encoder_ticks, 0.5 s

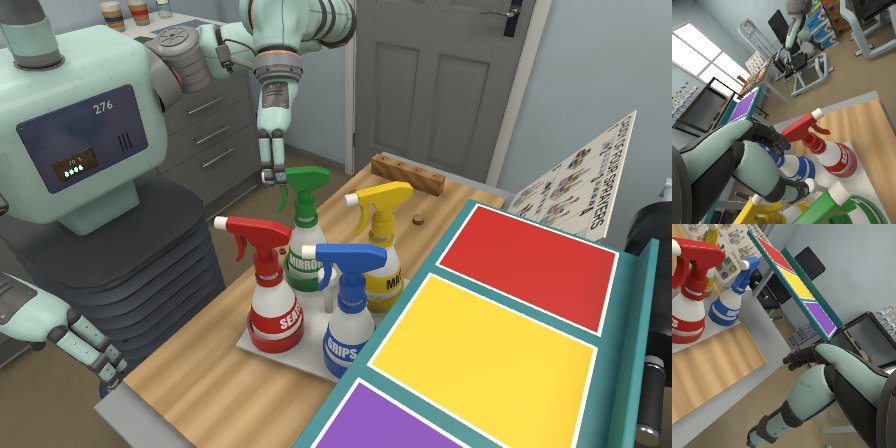R joints 89 92 -64 129 103 -76 71, 455 -227 254, 0 0 -100, 96 27 0, 81, tips 13 -10 103, 20 89 104, 5 89 105. L joints 92 67 -52 119 117 -84 50, 443 95 297, 0 0 -100, -63 78 0, 45, tips 13 -10 105, 20 -68 105, 5 -68 106. Torso joints 229. Base. Camera 791 -251 607, -44 61 -66, 82 57 -2
3066,3097,1320,3518,3223,1183,2854,81,13,-10,103,20,89,104,5,89,105,3097,2808,1452,3404,3378,1093,2622,45,13,-10,105,20,-68,105,5,-68,106,229,0,0,2048

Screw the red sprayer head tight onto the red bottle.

3081,3076,1317,3520,3223,1159,2882,81,13,-11,103,20,89,104,5,90,105,3079,2829,1464,3410,3384,1103,2601,45,13,-10,105,20,-68,105,5,-68,106,229,-1,-63,2048
